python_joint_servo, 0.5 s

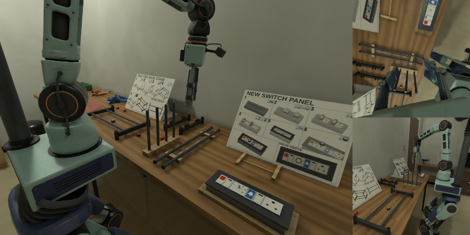R joints 28 6 -2 107 3 70 31, 374 -187 281, -3 6 -100, -88 -47 0, 83. Torso joints 338. Base. Camera -124 -544 445, 71 61 -36, 65 -76 1
arm.servo_j([0.491, 0.108, -0.036, 1.868, 0.044, 1.224, 0.538])
arm.gripper.move(0.083)
torso.move(0.338)
base.move(0.000, 0.000, 0.000)

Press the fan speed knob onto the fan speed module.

arm.servo_j([0.286, 0.062, 0.126, 1.913, 0.064, 1.247, 0.676])
arm.gripper.move(0.076)
